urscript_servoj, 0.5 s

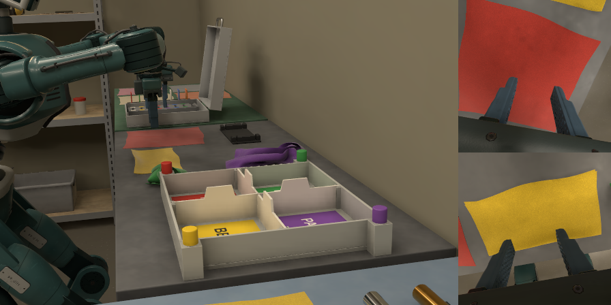R joints 102 17 -92 104 101 -88 87, 379 4 113, 0 1 -100, 1 -100 -1, 54. L joints 100 59 -90 115 99 -96 -33, 403 244 119, -1 0 -100, -100 0 1, 44. Torso joints 307. Base. Camera 308 -1485 401, 18 95 -25, 98 -19 -4
servoj([1.7745, 0.2880, -1.6004, 1.8194, 1.7688, -1.5367, 1.5149]) # right
rq_move(129) # right
servoj([1.7494, 1.0234, -1.5668, 2.0109, 1.7287, -1.6783, -0.5708]) # left
rq_move(152) # left
set_torso([0.307])
set_base([0.000, 0.000, 0.0000])

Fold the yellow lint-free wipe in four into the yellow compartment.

servoj([1.6676, 0.2846, -1.7090, 1.8377, 1.6329, -1.4262, 1.5306]) # right
rq_move(126) # right
servoj([1.7485, 1.0235, -1.5675, 2.0117, 1.7276, -1.6770, -0.5703]) # left
